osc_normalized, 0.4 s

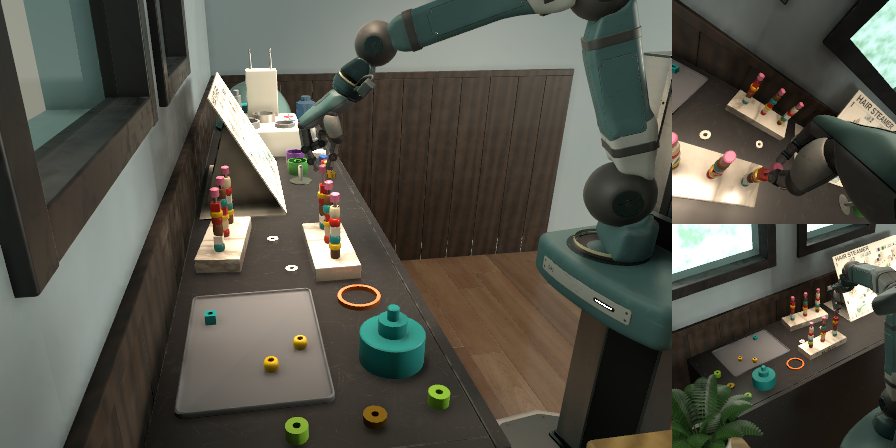R 525 -252 164, -8 5 -100, 86 -50 -9, 3, tips 15 34 124, 16 59 126, 7 45 64. Base. Camera 802 690 454, -28 -88 -39, -95 31 0

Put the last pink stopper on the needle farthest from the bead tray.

[-0.003, 0.001, -0.058, 0.000, 0.000, 0.000, 1.00, -0.005, -0.050, 0.012, -0.011, 0.042, 0.014, 0.000, 0.000, 0.000, 0.000, 0.000, 0.000]
